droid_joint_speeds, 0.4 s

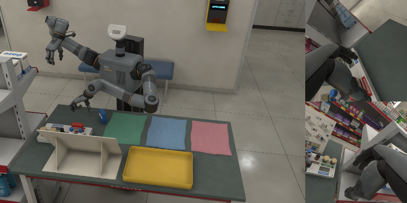R joints 116 117 -67 118 -73 95 -145, 370 -278 445, 1 -1 -100, 100 -8 1, 58, tips 17 10 124, 27 84 124, 6 84 124, -13 40 67. L joints 65 45 -59 128 69 -66 20, 424 -85 160, 1 1 -100, -27 96 1, 91, tips 17 7 124, 29 -101 125, 6 -100 125, -13 -40 66. Torso joints 592. Base. Camera 1614 848 1200, -78 -29 -55, -38 92 4

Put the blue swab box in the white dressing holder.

[0.00, 0.00, 0.00, 0.00, 0.00, 0.00, 0.00, 0.40, 0.000, 0.000, 0.000, 0.000, 0.000, 0.000, 0.000, 0.000, 0.000, 0.000, 0.000, 0.000, 0.00, 0.01, 0.00, 0.01, 0.00, 0.00, 0.00, 0.05, 0.000, 0.000, 0.000, 0.000, 0.000, 0.000, 0.000, 0.000, 0.000, 0.000, 0.000, 0.000, 0.000, -0.077, 0.000, -0.002]
